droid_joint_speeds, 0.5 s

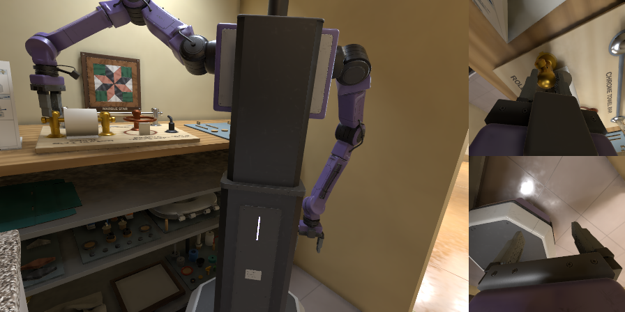R joints 38 23 40 63 -147 -25 118, 199 -242 420, 0 0 -100, 0 -100 0, 94. L joints 152 47 -97 87 59 -66 -9, 18 741 957, 0 0 -100, 100 7 0, 37. Torso joints 760. Base. Camera -774 34 1082, 96 8 -27, 10 -99 7

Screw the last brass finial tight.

[0.00, 0.00, 0.00, 0.00, 0.01, 0.00, 0.00, 0.00, -0.11, 0.01, 0.02, -0.01, 0.11, -0.06, 0.78, 0.45, 0.000, 0.000, 0.000, 0.000]
